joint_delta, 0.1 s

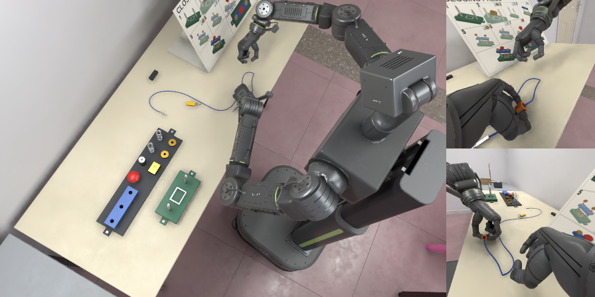R joints 68 44 -88 60 135 -69 -49, 523 -211 52, -49 29 -82, 51 86 0, 7, tips 14 26 91, 15 53 91, 5 37 62, -8 34 55, -18 33 50. L joints 31 14 -62 99 21 -58 61, 447 -117 13, -14 -47 -87, -96 28 1, 4, tips 15 -27 90, 16 -50 91, 6 -38 53, -9 -36 47, -18 -35 43. Torso joints 722. Base. Camera 184 562 1292, 15 -32 -94, -79 -60 8

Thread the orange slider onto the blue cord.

R554575476635481581621500t500500500i500500500m500500499r500500499l500500499 L532433471452443433505496t501492496i501508496m500500500r500500500l500500500 T499
